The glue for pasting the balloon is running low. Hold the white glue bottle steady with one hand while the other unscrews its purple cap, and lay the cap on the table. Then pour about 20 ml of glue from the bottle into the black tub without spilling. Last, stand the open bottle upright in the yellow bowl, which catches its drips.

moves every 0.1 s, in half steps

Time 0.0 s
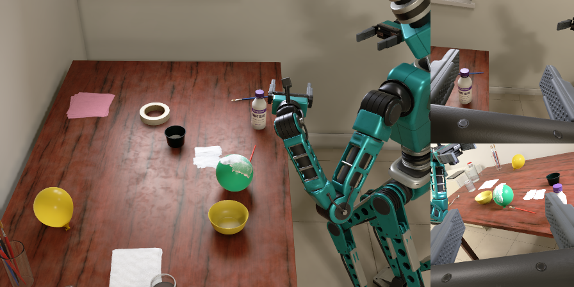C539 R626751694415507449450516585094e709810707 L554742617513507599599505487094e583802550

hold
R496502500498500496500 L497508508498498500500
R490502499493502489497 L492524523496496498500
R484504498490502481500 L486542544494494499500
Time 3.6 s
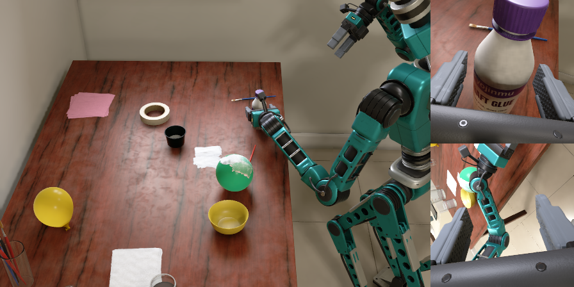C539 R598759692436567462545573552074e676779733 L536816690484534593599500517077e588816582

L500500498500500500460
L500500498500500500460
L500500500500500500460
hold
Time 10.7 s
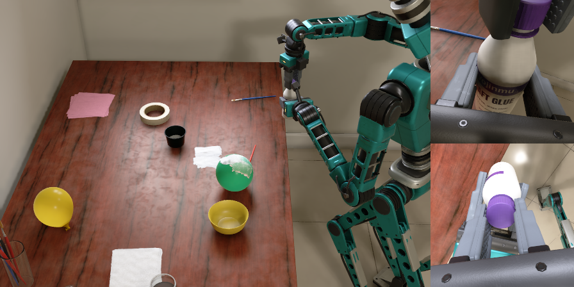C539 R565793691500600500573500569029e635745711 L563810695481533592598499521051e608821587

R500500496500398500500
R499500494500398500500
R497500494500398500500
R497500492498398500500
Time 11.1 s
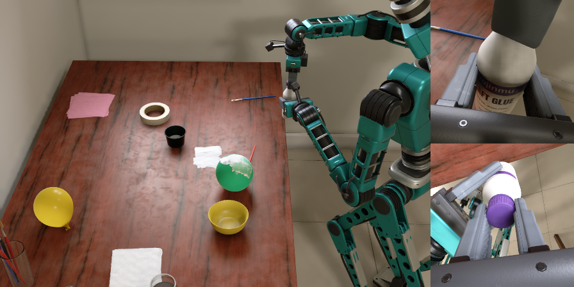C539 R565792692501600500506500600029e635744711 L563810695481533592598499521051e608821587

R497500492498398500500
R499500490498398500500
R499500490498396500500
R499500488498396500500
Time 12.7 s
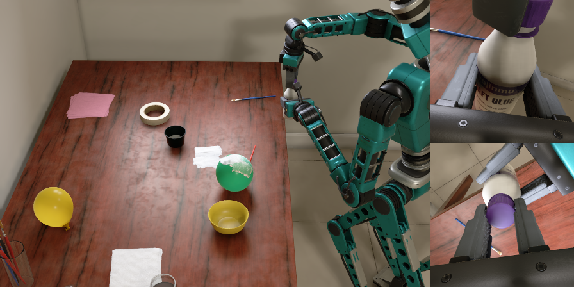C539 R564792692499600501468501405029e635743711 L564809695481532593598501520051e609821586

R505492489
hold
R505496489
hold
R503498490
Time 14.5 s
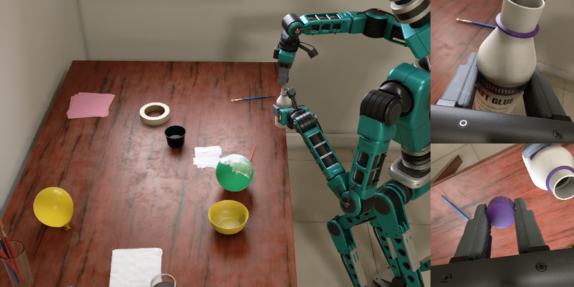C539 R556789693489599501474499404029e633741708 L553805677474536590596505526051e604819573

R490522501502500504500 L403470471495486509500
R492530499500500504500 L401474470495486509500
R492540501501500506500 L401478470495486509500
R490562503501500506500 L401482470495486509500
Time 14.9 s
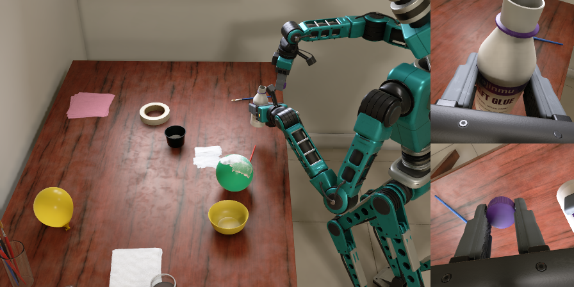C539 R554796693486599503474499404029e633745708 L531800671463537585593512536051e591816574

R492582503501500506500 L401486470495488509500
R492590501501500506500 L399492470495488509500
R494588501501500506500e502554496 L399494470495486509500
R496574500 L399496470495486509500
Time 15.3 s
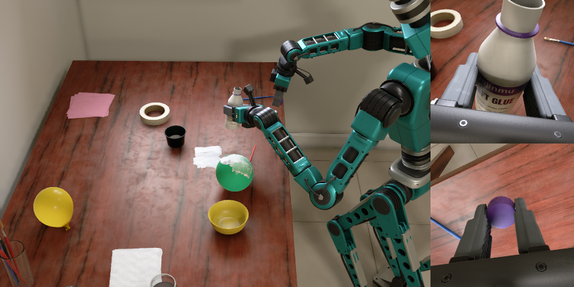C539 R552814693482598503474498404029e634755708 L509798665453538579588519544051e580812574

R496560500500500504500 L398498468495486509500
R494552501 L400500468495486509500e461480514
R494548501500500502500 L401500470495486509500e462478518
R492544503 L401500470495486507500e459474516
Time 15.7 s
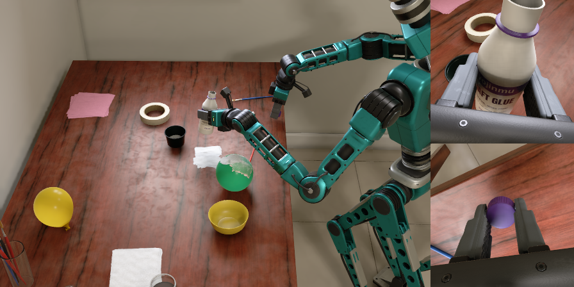C539 R551827693480598503474498403029e634762705 L487798658443538573582526551051e571807577

R492538503 L398500468495486509500e457470516
R496522500 L401506470493486509500e460472520
R500508500500500500515 L403512469493486509500e462470524
R500502500 L405522469493486509500e467472527
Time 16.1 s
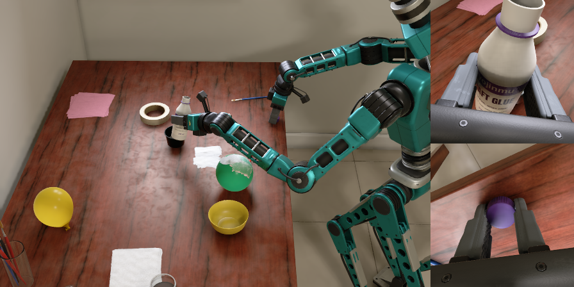C539 R550832694480598503474498403029e633764703 L464799651433537565575533558051e562800581

L409532471493486509500
L421538476495486509500
R503498506 L436538482495488509500
R507478505 L452534487495490507500
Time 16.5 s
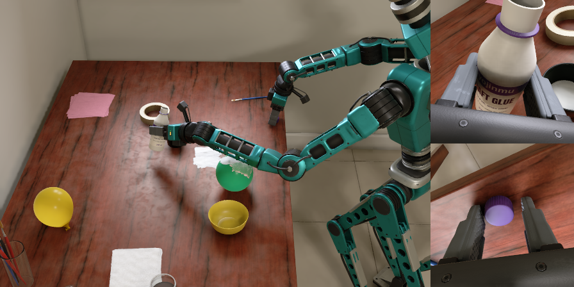C539 R550832694480598503474498403044e633764703 L446806646425535556566540564051e556794588

R512454501500500502503 L467526491496492504500
R526430503500500504500 L483514496
R541418508501500506509
R556418515501500508500
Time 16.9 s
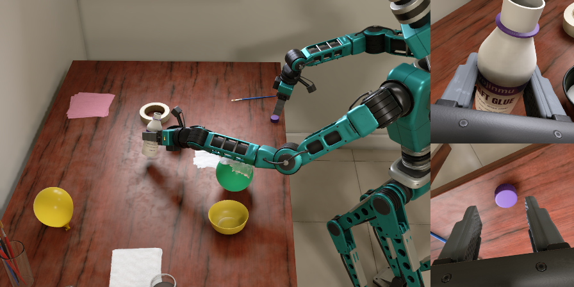C539 R555818695477597504474498403056e638758714 L442810644422534553563542565051e554791591

R564426520501500510506
R562436522501500512500
R556444519501500510504
R544456514503500506500
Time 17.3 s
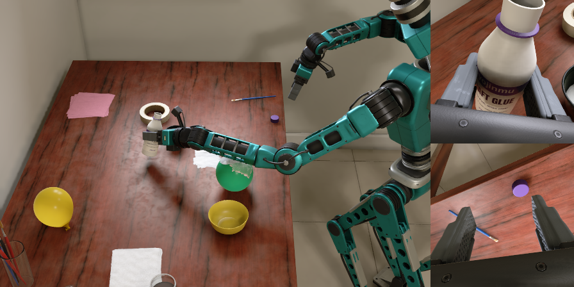C539 R569804699468595505474497403066e652751728 L442810644423534553563542565051e554791591

R531468509502500504500
R517484504500500502500
hold
hold
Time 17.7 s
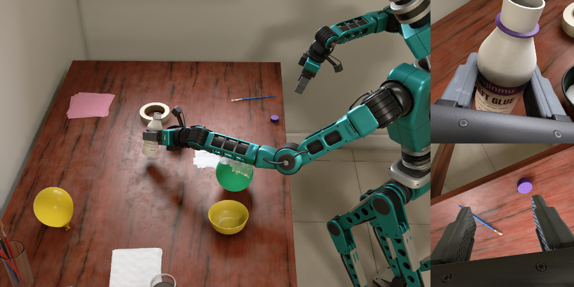C539 R573799700466594506474497403066e656749731 L442810644423534553563542565051e554791591

R500500500
L500498500498500502500
L500500500494502505500
L500502502487506509500
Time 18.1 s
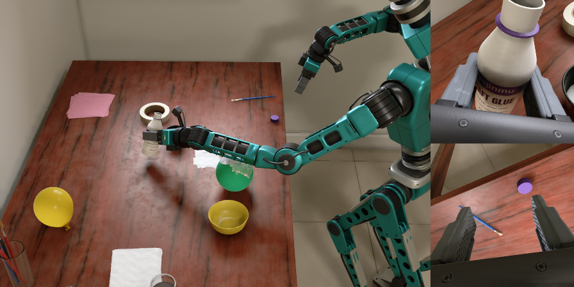C539 R573799700467594506474497403066e656749731 L442810644422534553563544564051e554791590

L500502504479510516500
L501502506476512518500
L500504504474512521500
L501504506472512521500
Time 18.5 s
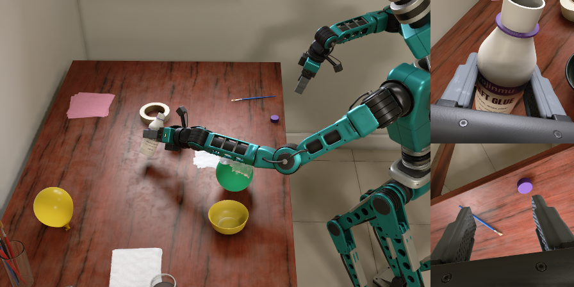C539 R573799700467594506474497403066e656748731 L442811645422533553560562550051e553790589

L501502508472512521500
L501500508472512521500
L501500508470512519500
L501500510470512519500
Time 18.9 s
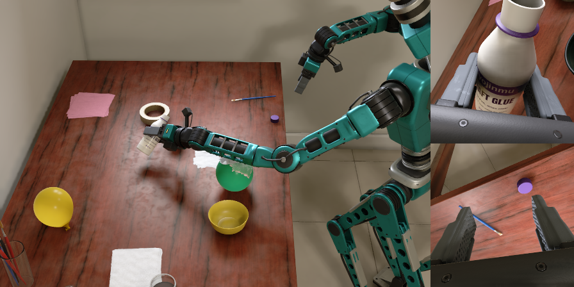C539 R573799700467594506474497403066e656748731 L442811647422533553553580528051e552789588

L503498512472512519500
L505500512472512519500
L505498512472512521500
L503498512472514521500e498498502
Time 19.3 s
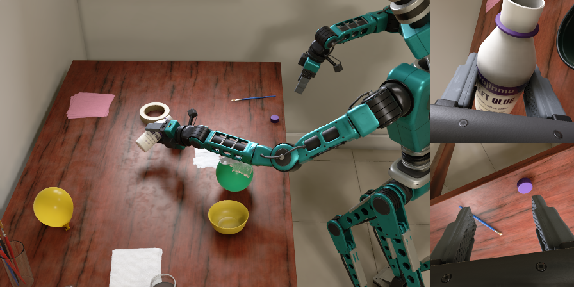C539 R573799700467594506474497403066e656748731 L443811650422533553541591505051e552788588

L503500512472514519500e498496504
L503500512472512519500e498494500
L501500508474510519500
L501500506477508514500
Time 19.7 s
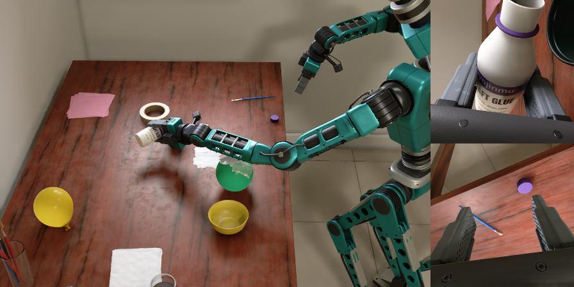C539 R573799700467594506474497403066e656748731 L443811652422532554527595482051e551787588

L500500504483506512500
L500500504487506509500
hold
hold
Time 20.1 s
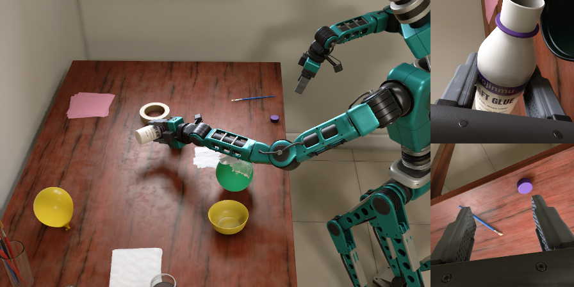C539 R573799700467594506474497403066e656748731 L443812653422533553520594472051e550786588

L500500500500500500500
hold
hold
hold
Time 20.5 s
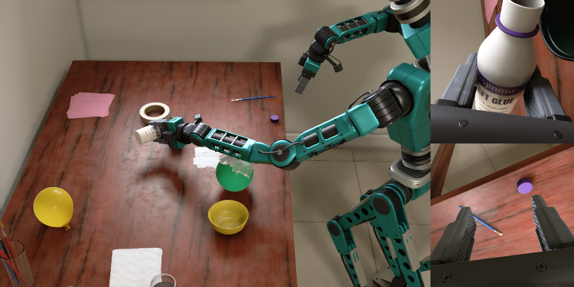C539 R573799700467594506474497403066e656748731 L443812653422533553520594471051e550786588

hold
hold
hold
hold
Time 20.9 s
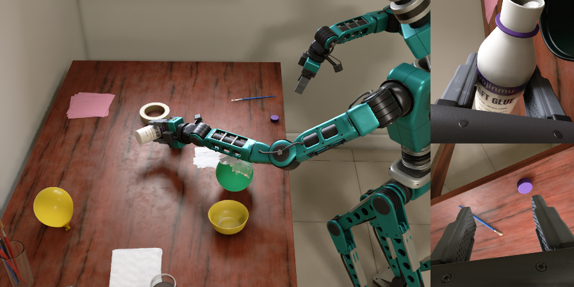C539 R573799700467594506474497403066e656748731 L443812653422533553520594471051e550786588

hold
L500500502492502505500
L500498504489504509500
L500498502493504507500
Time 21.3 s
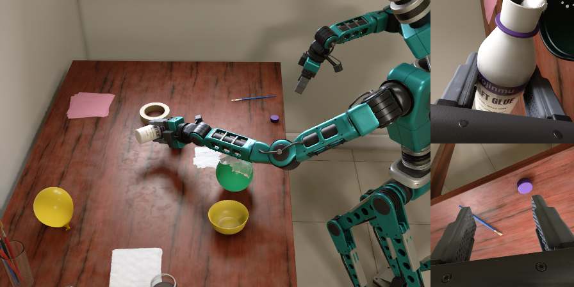C539 R573799700467594506474497403066e656748731 L443812653422532553516593467051e550786588

hold
hold
hold
hold
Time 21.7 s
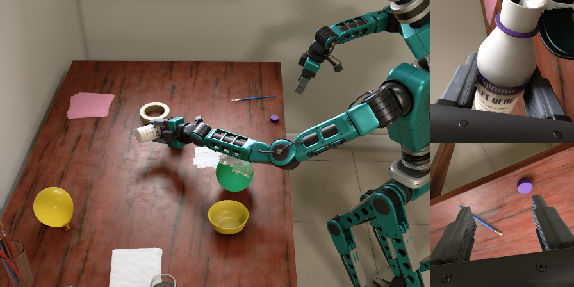C539 R573799700467594506474497403066e656748731 L443812653422532553515593466051e550785588

hold
hold
hold
hold
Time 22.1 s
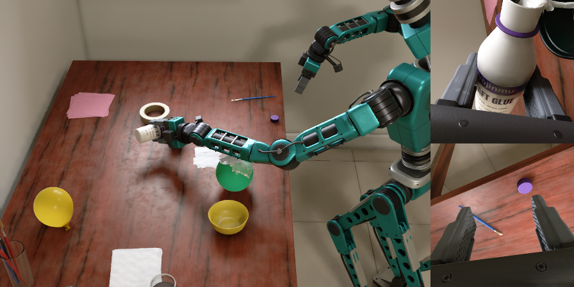C539 R573799700467594506474497403066e656748731 L443812653422532553515593466051e550785588

hold
hold
hold
hold
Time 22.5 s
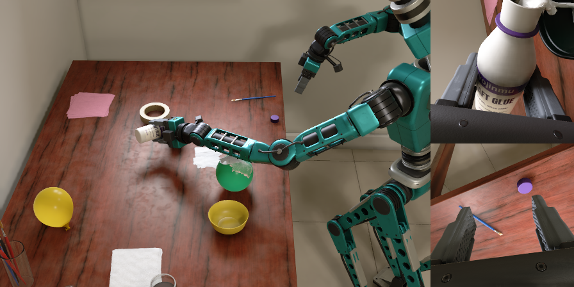C539 R573799700467594506474497403066e656748731 L443812653422532553515593466051e550785588

hold
hold
hold
hold
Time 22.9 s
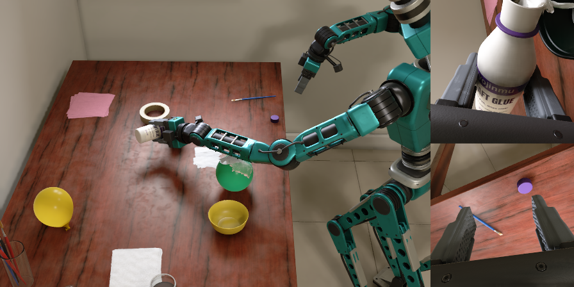C539 R573799700467594506474497403066e656748731 L443812653422532553515593466051e550785588

hold
hold
hold
hold
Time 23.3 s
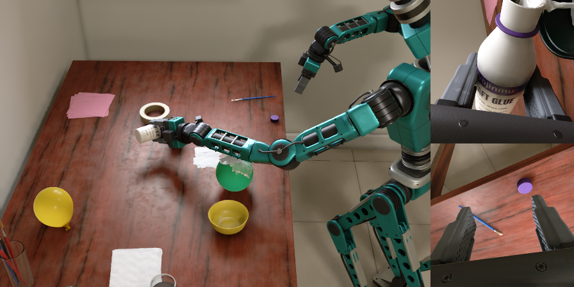C539 R573799700467594506474497403066e656748731 L443812653422532553515593466051e550785588

hold
hold
hold
hold
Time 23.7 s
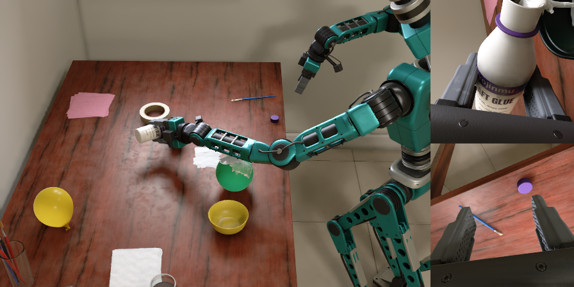C539 R573799700467594506474497403066e656748731 L443812653422532553515593466051e550785588

hold
hold
hold
hold
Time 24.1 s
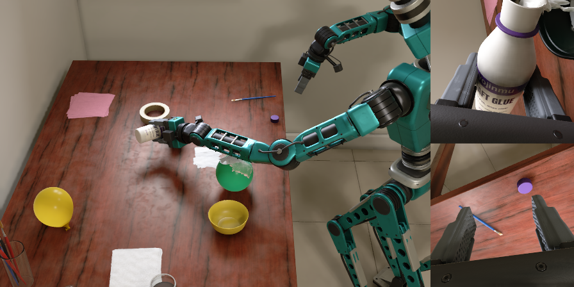C539 R573799700467594506474497403066e656748731 L443812653422532553515593466051e550785588

hold
hold
hold
hold
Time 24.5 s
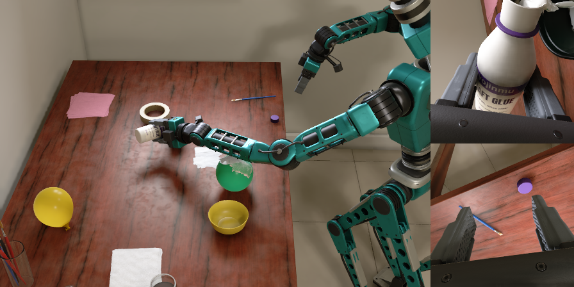C539 R573799700467594506474497403066e656748731 L443812653422532553515593466051e550785588

hold
hold
hold
hold
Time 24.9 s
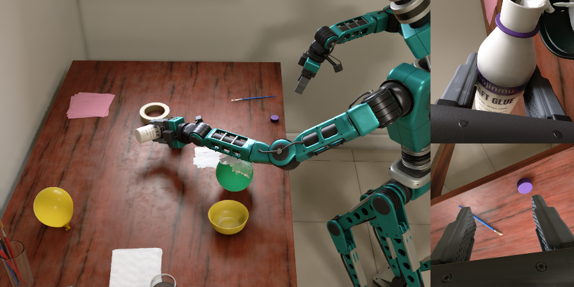C539 R573799700467594506474497403066e656748731 L443812653422532553515593466051e550785588

hold
hold
hold
hold
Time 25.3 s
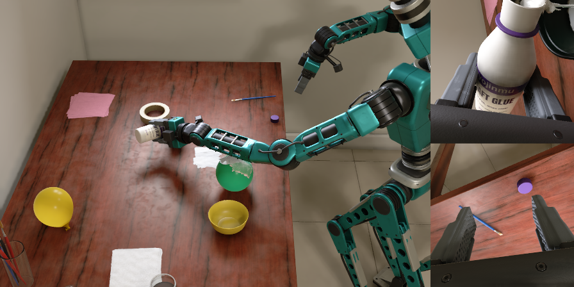C539 R573799700467594506474497403066e656748731 L443812653422532553515593466051e550785588

hold
hold
hold
hold
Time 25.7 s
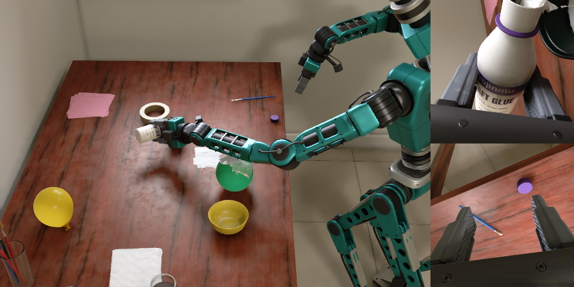C539 R573799700467594506474497403066e656748731 L443812653422532553515593466051e550785588

hold
hold
hold
L500498500502500498500
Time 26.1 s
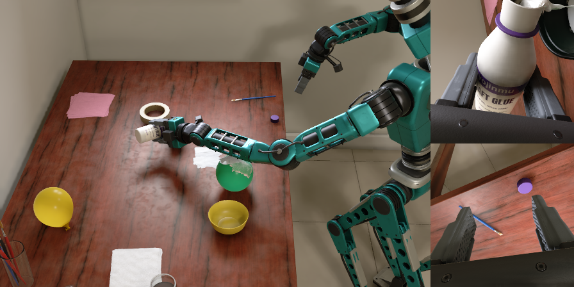C539 R573799700467594506474497403066e656748731 L443812653422532553515593466051e550785588

L502496498509496493500
L502492496517492488500
L504494496521490486500
L506496497523490484500
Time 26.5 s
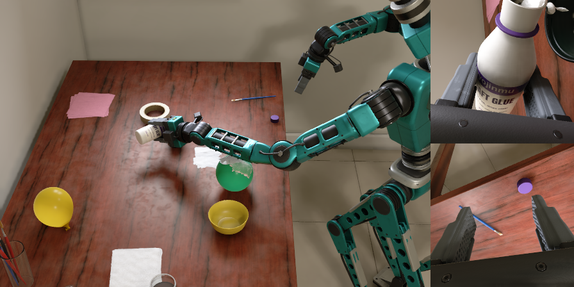C539 R573799700467594506474497403066e656748731 L444810653422533553524594477051e551787588

L506496497523492486500
L504496498519492490500
L502498498509496493500
L500498500
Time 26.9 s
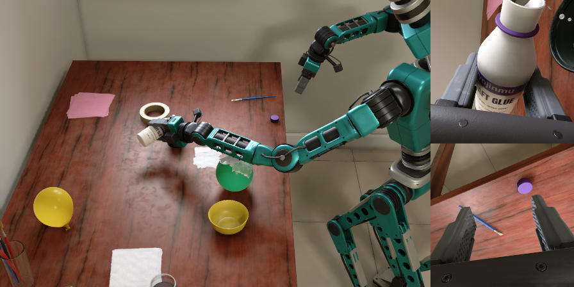C539 R573799700467594506474497403066e656748731 L444810652422533553533594491051e552789588

L500498500500500500500
hold
hold
hold
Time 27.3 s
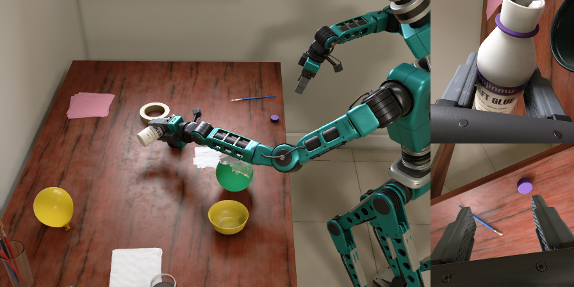C539 R573799700467594506474497403066e656748731 L444810652422533553533594491051e552789588

hold
hold
hold
hold
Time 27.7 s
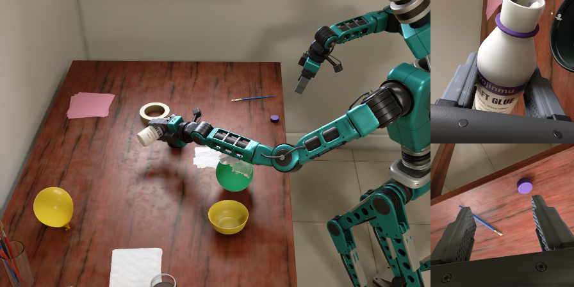C539 R573799700467594506474497403066e656748731 L444810652422533553533594491051e552789588

hold
hold
hold
hold
